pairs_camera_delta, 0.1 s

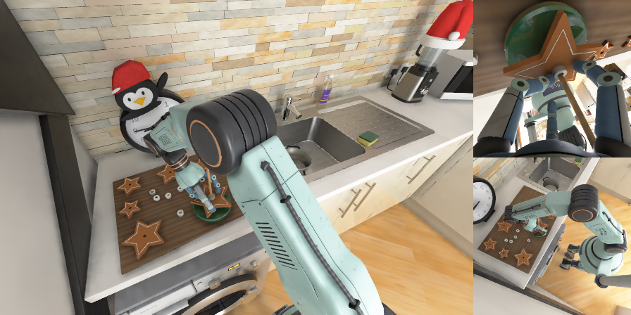R -97 142 669, 48 77 42, 87 -34 -36, 56, tips 0 -3 144, 39 22 150, -52 30 147. Base. Camera 1539, 0 -74 -68

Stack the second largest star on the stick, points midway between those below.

position x=+0 y=+0 z=+0 grip=+1 thumb thumb_x=+0 thumb_y=+1 thumb_z=-1 index index_x=+4 index_y=+2 index_z=+0 middle middle_x=+0 middle_y=+0 middle_z=+0 | base forward=+0 left=+0 turn_left=+0.0
